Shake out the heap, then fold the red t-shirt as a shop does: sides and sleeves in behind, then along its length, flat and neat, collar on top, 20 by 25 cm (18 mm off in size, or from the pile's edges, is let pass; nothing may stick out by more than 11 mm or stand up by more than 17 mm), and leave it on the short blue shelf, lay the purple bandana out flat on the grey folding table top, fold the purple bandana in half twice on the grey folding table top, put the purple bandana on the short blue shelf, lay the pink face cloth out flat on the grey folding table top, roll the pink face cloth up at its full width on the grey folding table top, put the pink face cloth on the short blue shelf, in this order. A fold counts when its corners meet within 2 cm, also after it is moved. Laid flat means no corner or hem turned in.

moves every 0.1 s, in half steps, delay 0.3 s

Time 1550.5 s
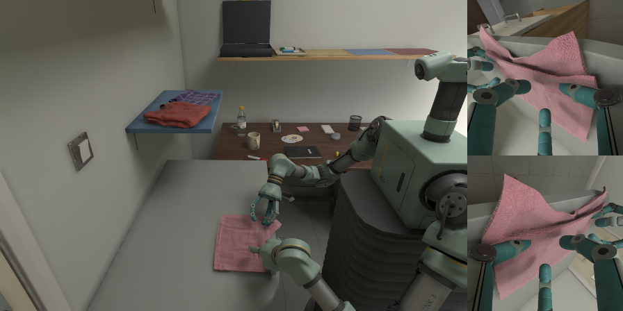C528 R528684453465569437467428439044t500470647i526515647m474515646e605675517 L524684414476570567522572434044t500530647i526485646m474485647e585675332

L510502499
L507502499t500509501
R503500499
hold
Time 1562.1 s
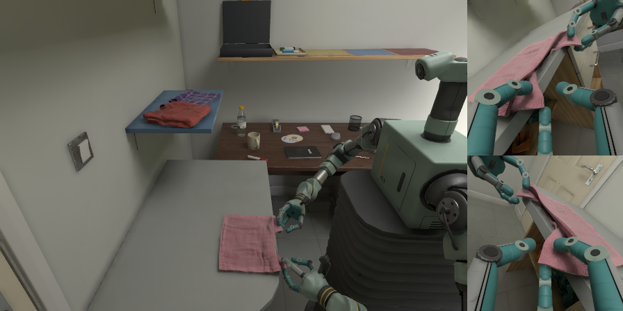C528 R549695455441514421420500560029t500478647i519510647m479512646e635661543 L546693410449517584585497552036t500525647i523486646m477487647e613667303

R504496505t500505500i495497500m504498500 L499492497t500495500i496503500m505502500
R504496505t500505500i496498500m504498500 L499494497t500495500i496502500m505502500
R504496505t500505500i496498500m504497500 L499496497t500495500i496502500m505502500
R507496504t500505500i495498500m504497500 L497498496t500495500i496502500m505503500
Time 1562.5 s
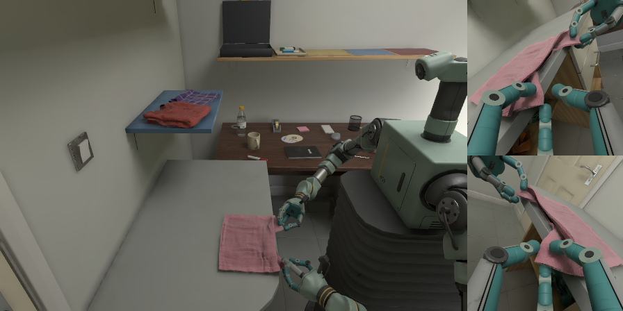C528 R548694456441514421420500560018t500483647i513507647m483510647e634660544 L545693409449517584585497552026t500519647i519489647m481490647e612666302

R507498504t500505500i495498500m504497500 L498498495t500495500i496502500m505503500
R507500504t500505500i495497500m505497500 Lt500495500i495503500m505503500
R505500503t500505499i494497499m506497499 L500496496t500495500i495503500m505503500
Rt500506500i493496499m507497499 L500496496t500495500i495503500m505503500
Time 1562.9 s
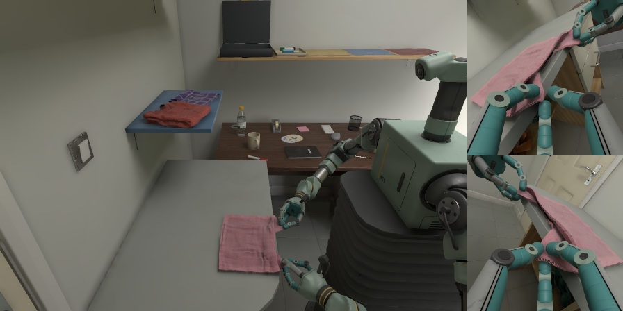C528 R549694457441514421420500560006t500490647i508504647m488507647e635659544 L545692409449517584585497552013t500512647i514492647m487492647e612665302

Rt500507499m503499498 Lt500494499i495503499m506503499
Rt500506497i490495495m510495495 L499498497t500493499i494503499m507504499
Rt500515492i480489487m521488488 Li493504499m504502498
Rt500521486i472484478m529483480
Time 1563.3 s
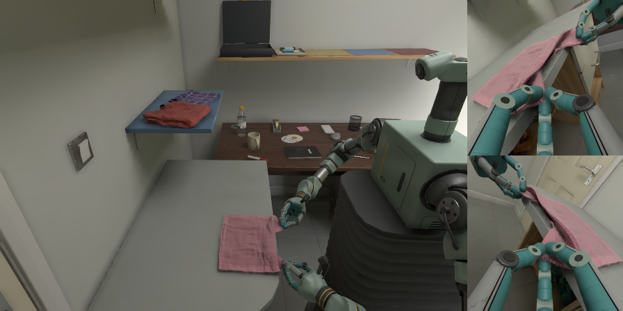C528 R550694458441514421420500560002t500493648i507503649m488506649e636659544 L544692408449517584585497552003t500507647i510494648m491495648e612665301

Rt500523485i470483476m531483478 Li495502497m507505496
Lt500489494i486507491m516510491
Lt500482489i477512483m525515483
Lt500478485i472515478m529517477
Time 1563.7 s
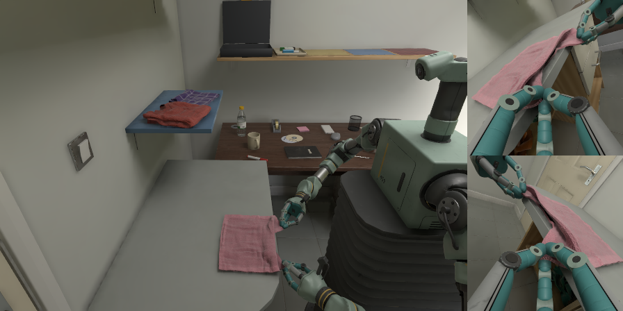C528 R550694458441514421420500560000t500494648i506503649m489506649e636659545 L544692408449517584585497552000t500504648i509496649m492494649e612665301

Lt500479486
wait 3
R504498502 L504496497
R507496504500498500500 L507496495500502500500
R511494506 L510494490500504500500
R514492508500496500500 L511496488500506500500
R516492509500496500500 L512494486500508500500
R515492510500494500500 L514496487500508500500
R516492509500494500500 L517494486499508502500
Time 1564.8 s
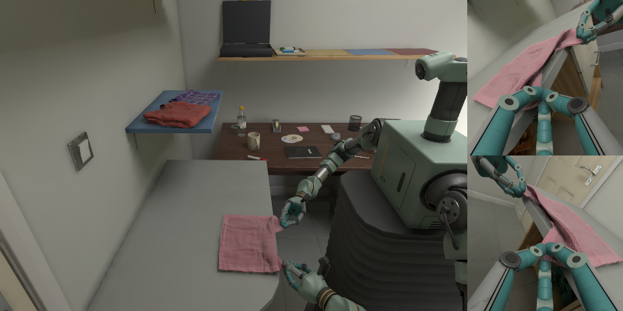C528 R550694458441514420419500559000t500495648i506503649m489506649e636658545 L545692407450517585586496551000t500502647i508496648m493495648e612664301

R516492509 L518494487499508502500
R516492509501496498500 L517494489
R516492509501496498500 L516494491499506502500
R512492507503496499500 L514496492499506502500
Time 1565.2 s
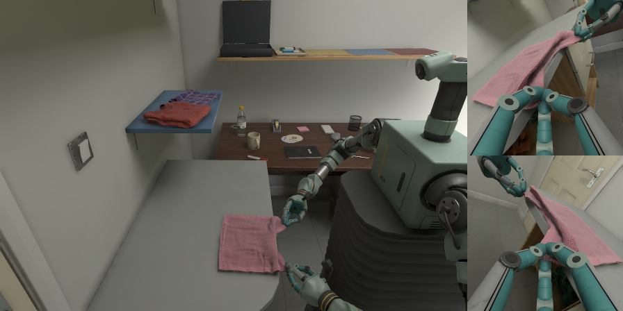C528 R553693460444514419418500557000t500495648i506503649m489506649e637656547 L547692405454517587588497547000t500502647i508496648m493495648e611661298

R511494504 L511496492
hold
hold
hold
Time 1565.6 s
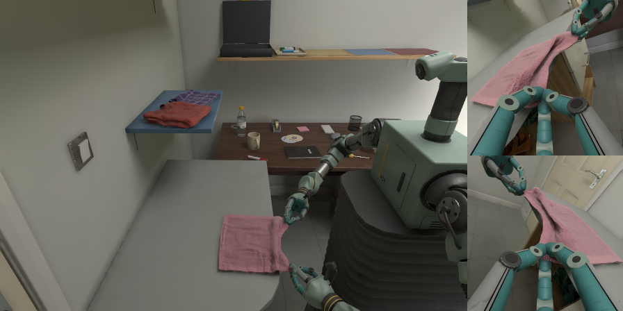C528 R555692461446515417417500555000t500495648i506503649m489506649e637653549 L549691403457518588590498544000t500502647i508496648m493495648e612658295

R502496501
hold
hold
hold
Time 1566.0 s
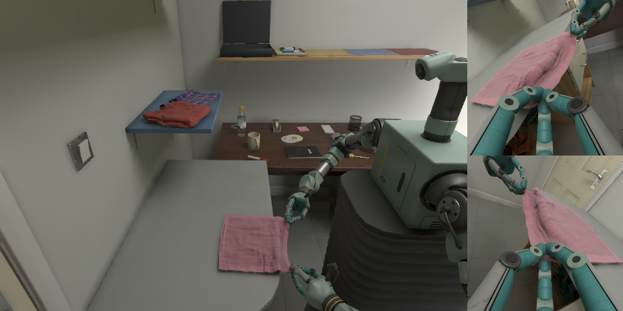C528 R556692461446516417416500555000t500495648i506503649m489506649e638652549 L550691403458518589590498543000t500502647i508496648m493495648e612657295

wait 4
R506494501500496500500 L507494495502504501500
R511488504500492500500 L514490492501510503500
R519480508500486500500 L519482485501516503500
R519472511500482500500 L523476483501522503500
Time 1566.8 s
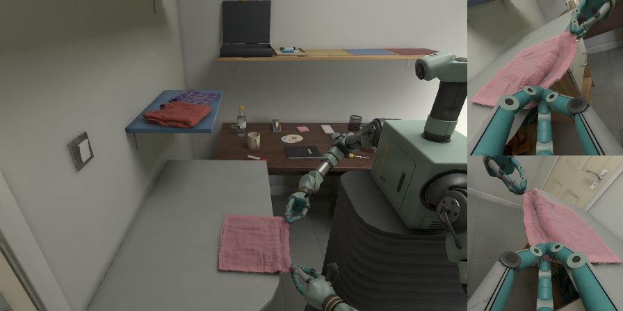C528 R556692461446516417416500555000t500495648i506503649m489506649e638652549 L550691403458518589590498543000t500502647i508496648m493495648e612657295

R517466511500480500500 L519470483503524504500
R510464510500480500500 L513468484503526504500
R502460508497480501500 L502462488503524504500
R495456509497480501500 L494458490504522502500
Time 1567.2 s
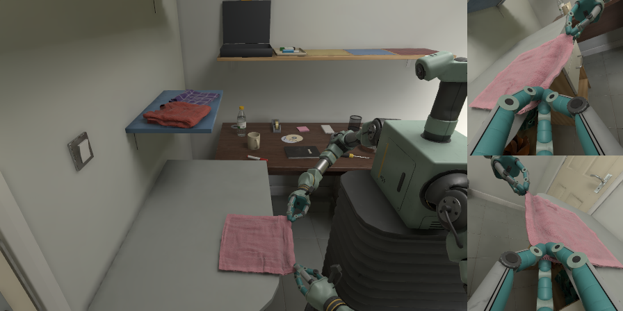C528 R558689462451516414413500549000t500495648i506503649m489506649e636648552 L553689401464517592593499536000t500502647i508496648m493495648e609653292

R486452508497480501500 L485454494504520502500
R482452508497480501500 L481452497504518500500
R477452505497482501500 L477452496504518500500
R474454506496482503500e467494498 L474454497503518499500
